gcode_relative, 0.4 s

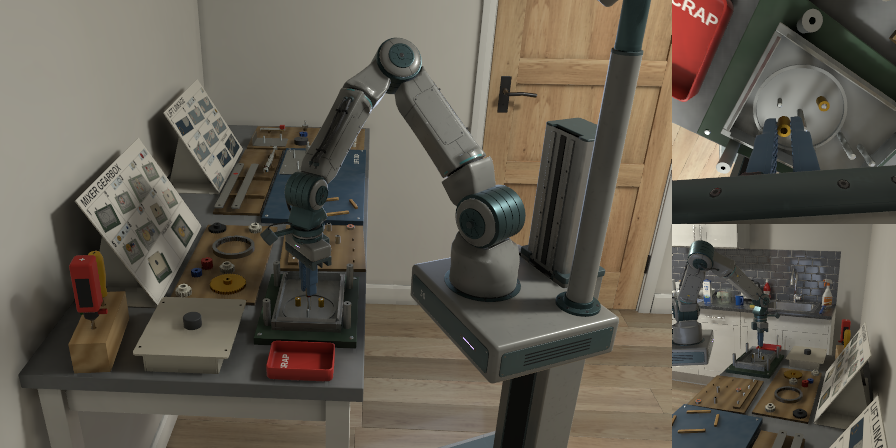R 431 -98 97, -1 0 -100, 22 -98 0, 12. Base. Camera 823 1069 842, -33 -84 -44, -93 36 1

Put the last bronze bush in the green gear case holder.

G91 G1 X3.5 Y3.9 Z-17.3 A0.4 B-0.1 C0.7 S0.3
